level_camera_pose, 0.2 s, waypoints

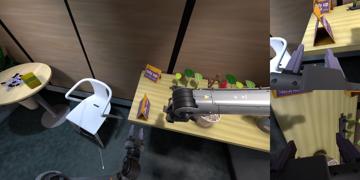R 197 552 336, 13 82 56, 18 -58 80, 94. L 10 669 269, 13 18 97, 89 40 -20, 50. Base. Camera 721, 0 75 66, 100 0 0
R549638334513582556518442580094 L503667317513518597589540480050 B500500500

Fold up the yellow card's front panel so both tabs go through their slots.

done
